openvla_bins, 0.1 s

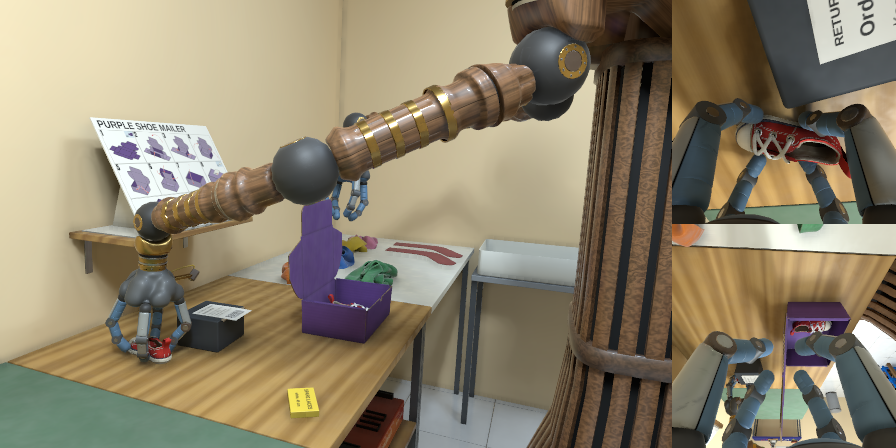R 18 -34 1494, -16 97 -20, 44 -11 -89, 46, tips 0 -33 179, 33 0 179, 0 32 179, -32 0 179. L -412 268 1100, -12 97 21, 98 8 16, 69, tips 0 39 179, 49 0 179, 0 -49 179, -41 -1 179. Base. Camera 471, 3 -99 -16

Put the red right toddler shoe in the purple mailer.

128 128 128 128 128 128 59 128 128 128 128 128 128 128 128 128 128 128 128 128 128 128 128 128 128 65 128 125 127 124 128 126 128 132 127 132 128 126 128 128 128
